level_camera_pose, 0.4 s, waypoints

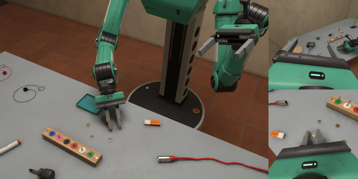R -75 719 582, 20 68 -71, -96 0 -27, 25. L 245 385 576, -70 20 -69, -59 38 71, 110. Camera 735, 0 68 74, 100 0 0
R481680395520568429404500473025 L561596394430520431441538571110

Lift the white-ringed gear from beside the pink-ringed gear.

R481680395520569430404500473000
